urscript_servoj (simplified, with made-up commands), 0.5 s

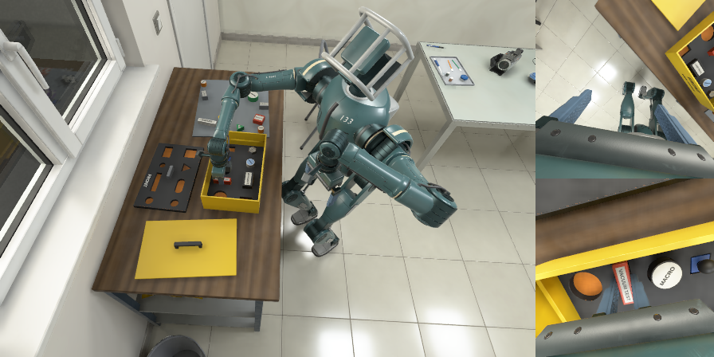R joints 89 25 -102 76 -88 78 84, 542 -131 43, 1 0 -100, -56 -83 -1, 21. L joints 133 56 -100 115 -57 103 -119, 348 231 323, 0 0 -100, 0 -100 0, 110. Torso joints 349. Base. Camera 772 586 1107, -31 -48 -82, -87 49 4
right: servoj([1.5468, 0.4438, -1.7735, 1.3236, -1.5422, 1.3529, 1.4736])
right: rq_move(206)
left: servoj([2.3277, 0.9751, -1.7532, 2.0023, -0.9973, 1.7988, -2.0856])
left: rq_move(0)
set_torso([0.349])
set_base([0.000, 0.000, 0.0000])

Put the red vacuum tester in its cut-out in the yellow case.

right: servoj([1.5440, 0.4408, -1.7869, 1.3192, -1.5402, 1.3372, 1.4722])
right: rq_move(217)
set_base([0.000, 0.000, -0.0003])
